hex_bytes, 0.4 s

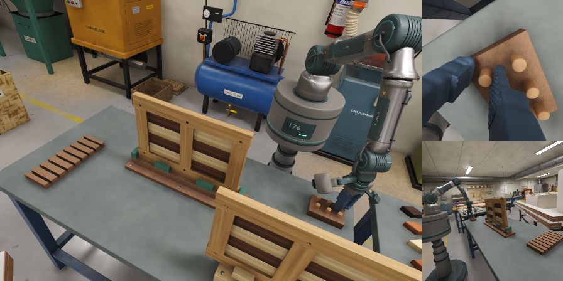R 568 729 562, 0 100 1, -94 0 -33, 24. Base. Camera 1535, 7 63 78, 99 -10 0

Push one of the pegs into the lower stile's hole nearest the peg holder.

7FC7FA8047FB810800FFF800800800
